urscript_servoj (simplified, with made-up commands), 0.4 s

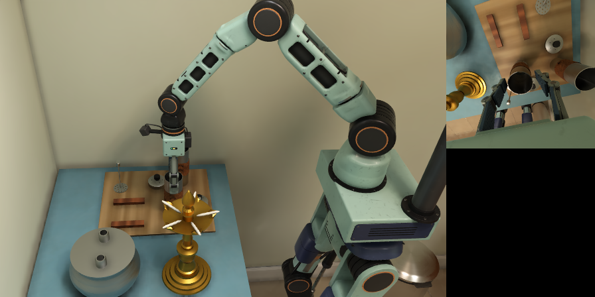R joints 22 45 1 100 -1 35 -22, 505 -185 150, 0 0 -100, 3 -100 0, 74. Torso joints 452. Base. Camera 511 828 1053, -12 -78 -61, -99 10 6
servoj([0.3877, 0.7886, 0.0183, 1.7387, -0.0144, 0.6118, -0.3921])
rq_move(118)
set_torso([0.452])
set_base([0.000, 0.000, 0.0000])

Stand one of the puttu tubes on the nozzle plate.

servoj([0.3879, 0.7896, 0.0182, 1.7412, -0.0145, 0.6076, -0.3922])
rq_move(175)
